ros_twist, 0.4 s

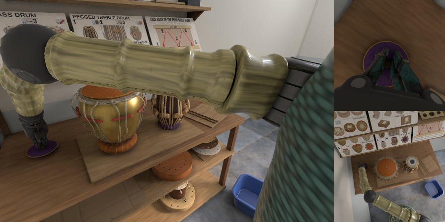R 951 -618 45, 32 -28 -91, -66 -75 0, 16. Base. Camera 337 82 581, -3 -89 -46, -100 3 1

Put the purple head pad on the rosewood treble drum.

twist: {linear: {x: -0.037, y: 0.007, z: 0.172}, angular: {x: 0.00, y: 0.01, z: -0.01}}
gripper: {position: 0.000}
cmd_vel: {linear: {x: 0.000, y: 0.000}, angular: {z: 0.000}}
